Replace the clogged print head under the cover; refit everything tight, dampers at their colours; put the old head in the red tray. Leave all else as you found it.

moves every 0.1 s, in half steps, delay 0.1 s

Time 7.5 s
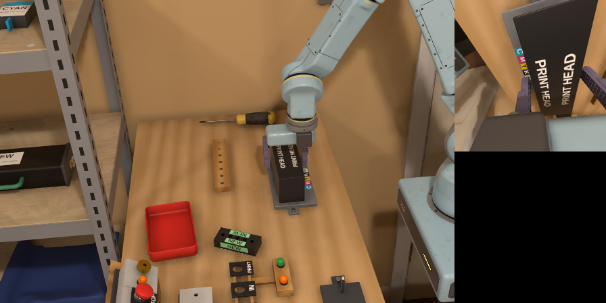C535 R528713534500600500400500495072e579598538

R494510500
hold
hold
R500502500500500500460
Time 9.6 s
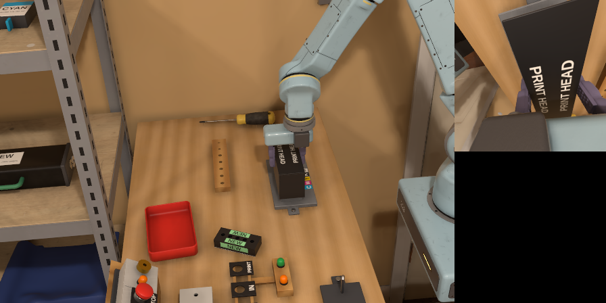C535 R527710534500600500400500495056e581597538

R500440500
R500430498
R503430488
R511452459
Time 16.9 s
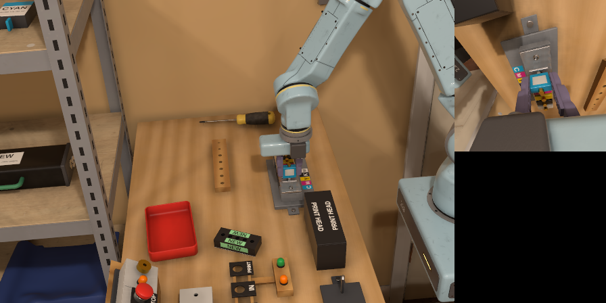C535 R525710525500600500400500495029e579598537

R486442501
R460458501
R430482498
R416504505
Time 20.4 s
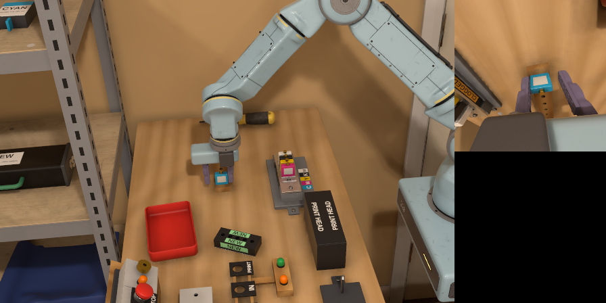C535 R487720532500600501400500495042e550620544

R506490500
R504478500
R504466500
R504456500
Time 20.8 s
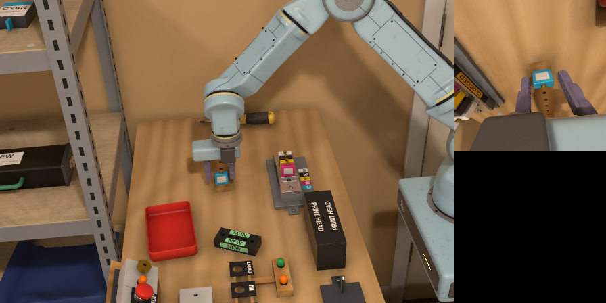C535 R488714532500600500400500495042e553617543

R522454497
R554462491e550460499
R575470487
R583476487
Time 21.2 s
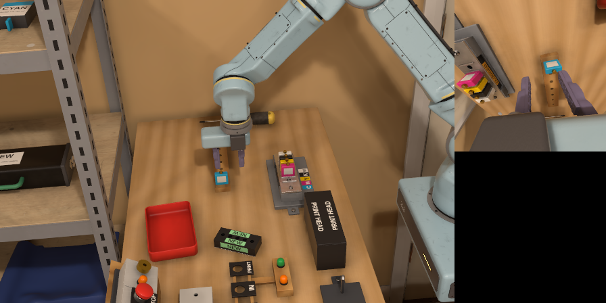C535 R500707530500600501400500495042e563609543

R587482489
R586488495498500498500
R584494499
R580500501
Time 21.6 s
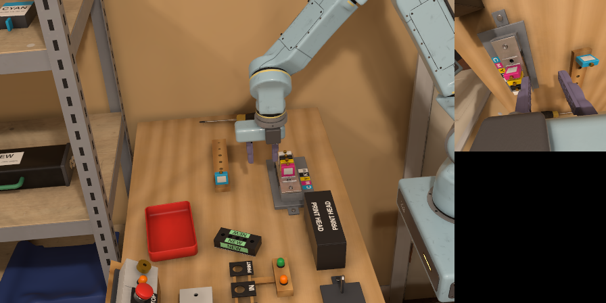C535 R516704529500600500400500495042e576600540

R564516502500500500500
R536540502
R510550501
R496540500
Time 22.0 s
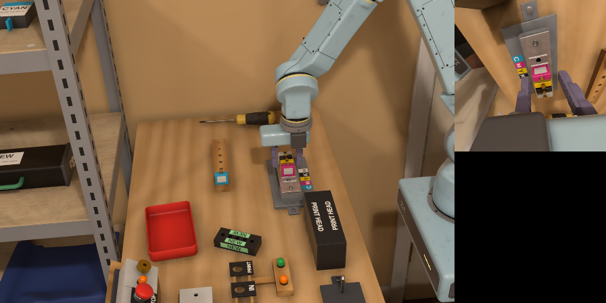C535 R525712529500600500400500495042e578599539

R494522498
R496508500
R500502500
hold
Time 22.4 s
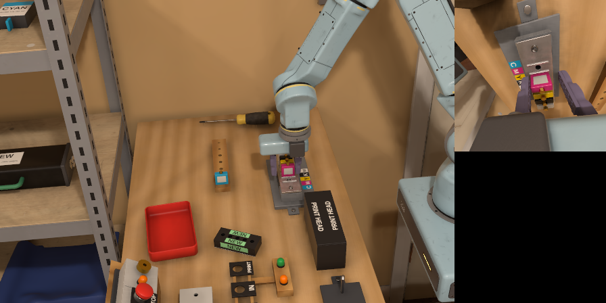C535 R525714529500600500400500495042e575601540

R500500500500500500460
R500500500500500500460
R500500500500500500460
R500500500500500500466
hold
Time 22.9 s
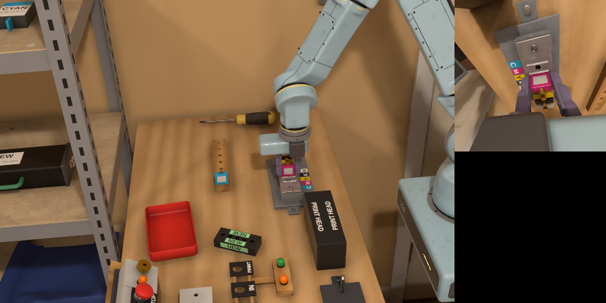C535 R524714529500600500400500495030e575601540

hold
R502500500
hold
hold
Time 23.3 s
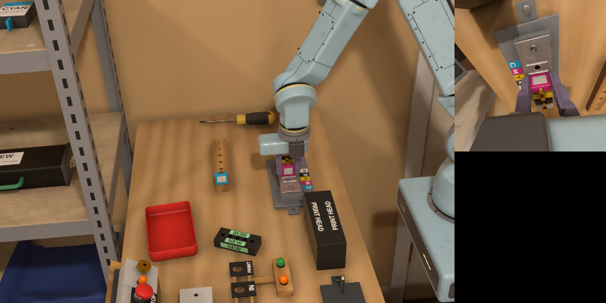C535 R524714529500600500400500495029e575601540

hold
R502492500
R502482500
R502468500
R500460500
R494452500
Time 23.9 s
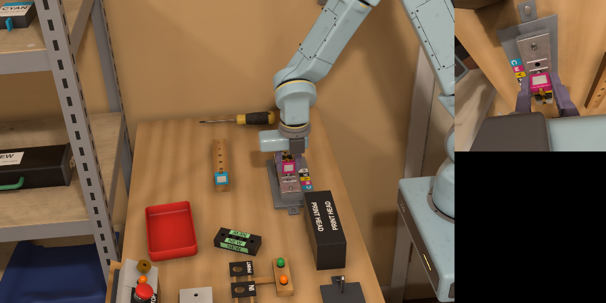C535 R525710529500600500400500495029e579598539

R486444501
R458458501
R428482501
R412502509
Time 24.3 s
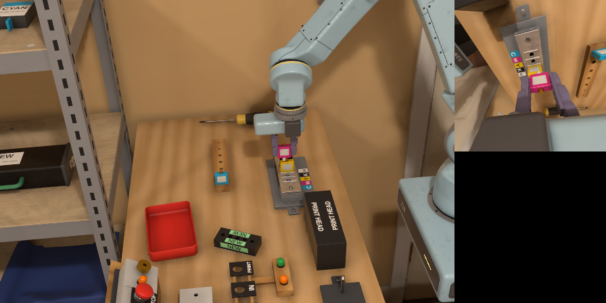C535 R518700529500600500400500495029e579599539

R417510519
R418514527
R418518531
R420524533
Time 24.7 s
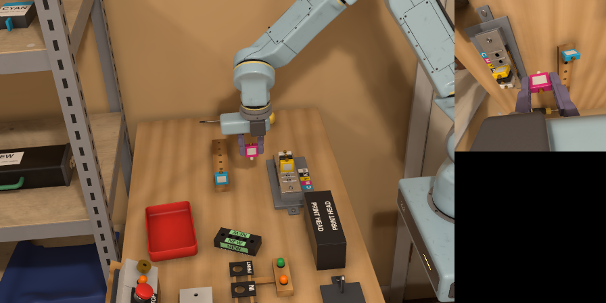C535 R500702533501600500400501495029e565608544

R428530531
R453540521
R479546509
R492540502
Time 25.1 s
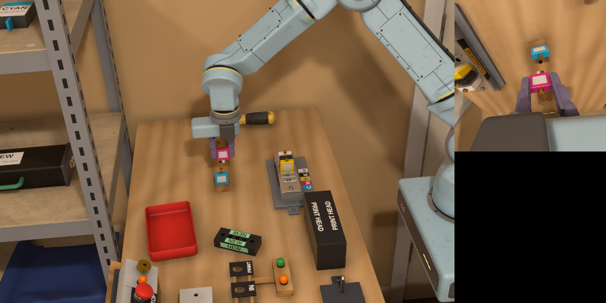C535 R487711539500600500400500495029e555617547

R498530500
R502516500
hold
hold
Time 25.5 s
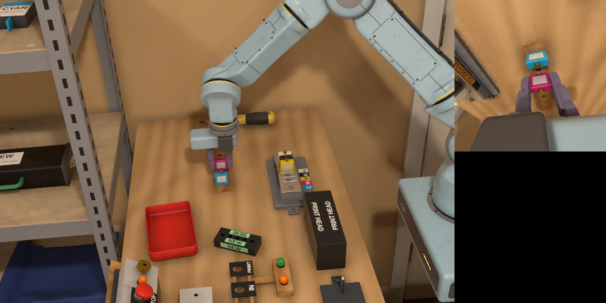C535 R486715539500600500400500495029e553618548

hold
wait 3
R498504500
R498510500
R498514500
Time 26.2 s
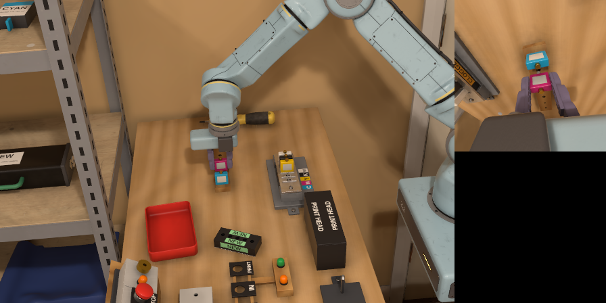C535 R486716539500600500400500495029e552619548

R500516500
R500516500
R500516498
R500510498
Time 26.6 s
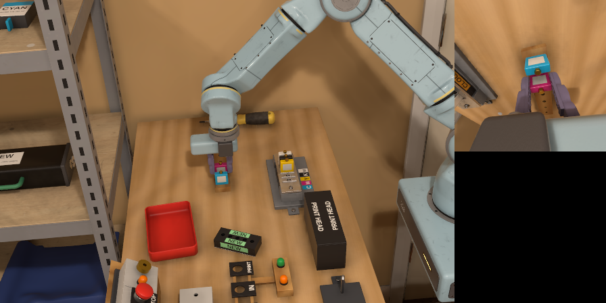C535 R486719539500600500400500495029e551621548

R500504500
hold
hold
R500502500500500500513
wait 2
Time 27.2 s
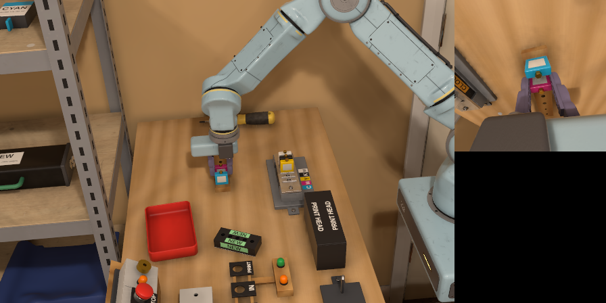C535 R486720539500600500400500495033e551621548

hold
R502498500
R506498500
R506490500
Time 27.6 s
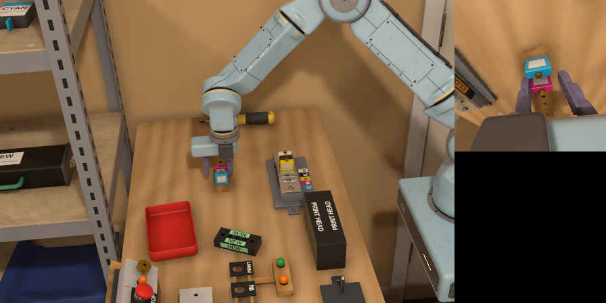C535 R486720539500600500400500495042e551620548

R504478500
R502466500
R504456500
R524454493
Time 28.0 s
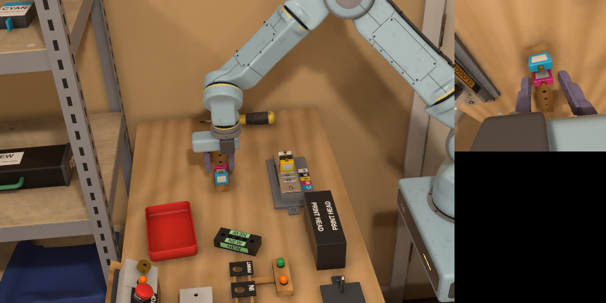C535 R488713539500600500400500495042e555617547

R553462483
R575470475
R583476475
R585482481
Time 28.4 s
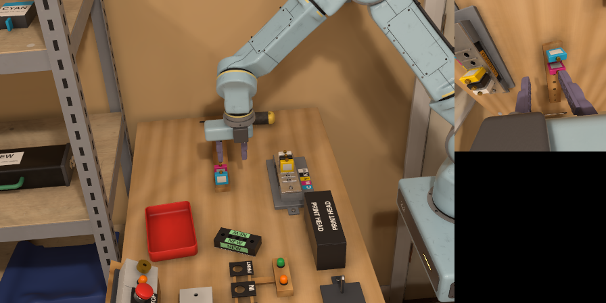C535 R499707535500600500400500495042e566607544

R587486489
R588494494
R582500501
R562518502
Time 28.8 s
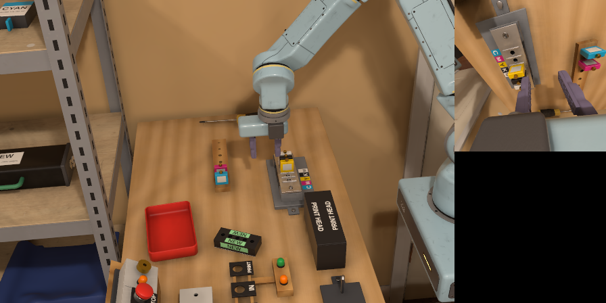C535 R519704533500600500400500495042e580598540

R536540502e497504512
R512548501
R498540500
R494522498
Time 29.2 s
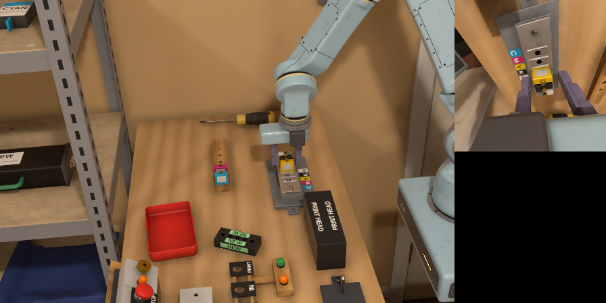C535 R525712533500600500400500495042e577600542

hold
R498502502
R500500502500500500460
R500500500500500500460
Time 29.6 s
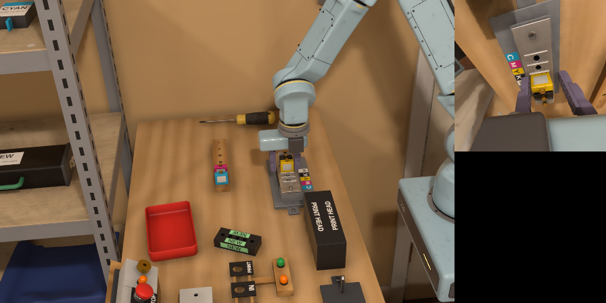C535 R524714533500600500400500495042e576601543

R500500500500500500461
R500500500
hold
hold
